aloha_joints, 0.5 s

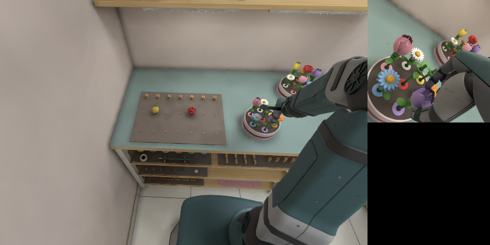R joints 18 17 128 -3 0, 521 -137 166, 0 0 -100, 95 -32 0, 25, tips 14 19 125, 15 75 126, 6 43 72. Torso joints 629. Camera 11 183 790, 56 8 -82, 14 -99 0
[0.321, 0.300, 2.240, -0.044, 0.000, 0.26, 0.014, 0.019, 0.125, 0.015, 0.075, 0.126, 0.006, 0.043, 0.072, 0.629]

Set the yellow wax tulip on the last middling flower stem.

[0.306, 0.231, 2.230, 0.036, 0.001, 0.25, 0.015, 0.020, 0.125, 0.015, 0.074, 0.126, 0.006, 0.043, 0.074, 0.629]
